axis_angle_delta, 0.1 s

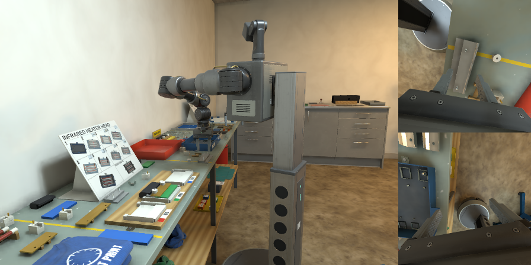R 411 -443 148, 0 0 -100, -75 -66 0, 110. L 378 9 64, 0 0 -100, 93 36 0, 54. Base. Camera -497 1322 461, 56 -81 -18, -83 -56 -2

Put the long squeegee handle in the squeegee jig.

right position: 0.0 0.0 0.0
left position: 0.0 0.0 -0.4; gripper: 6.4
base: 0.0 0.0 0.0
